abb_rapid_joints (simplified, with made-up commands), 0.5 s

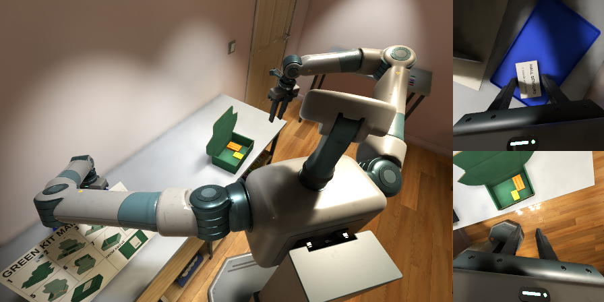R joints 121 37 -111 113 -71 77 -124, 551 -161 1218, 7 2 -100, 26 -97 0, 40. L joints 68 73 -96 67 -90 73 -23, 466 724 881, -18 6 -98, 32 95 0, 71. Torso joints 836. Base. Camera -178 282 1845, 66 -19 -73, -24 -97 4
T_ROB_R: MoveAbsJ [121.1,36.6,-111.3,113.3,-71.2,76.8,-124.3], v10, fine, tool0;
T_ROB_R: g_MoveTo 40.1;
T_ROB_L: MoveAbsJ [67.9,72.9,-95.8,67.2,-90.3,72.6,-23.4], v10, fine, tool0;
T_ROB_L: g_MoveTo 71.1;
Set_torso [836.4];
Set_base [0.0,0.0,0.0];

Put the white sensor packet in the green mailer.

T_ROB_L: MoveAbsJ [67.8,72.9,-95.7,67.0,-90.1,72.5,-23.7], v10, fine, tool0;
T_ROB_L: g_MoveTo 65.1;
Set_base [0.0,-0.1,0.0];
